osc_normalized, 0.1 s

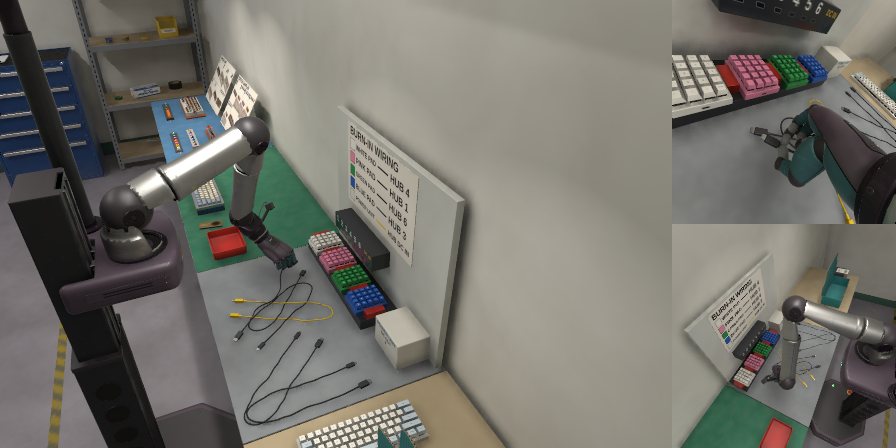R 476 177 852, 20 12 -97, 58 -82 2, 0, tips 17 36 107, 19 51 109, 7 46 62, -10 43 55, -22 43 50. Base. Camera 150 -1076 1838, 31 78 -54, 92 -38 -2

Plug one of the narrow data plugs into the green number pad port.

[-0.016, -0.076, 0.004, -0.018, 0.007, -0.158, 1.00, 0.000, 0.000, 0.000, 0.000, 0.000, 0.000, 0.000, 0.000, 0.000, 0.000, 0.000, 0.000, 0.000, 0.000, 0.000, 0.000, 0.000, 0.000]
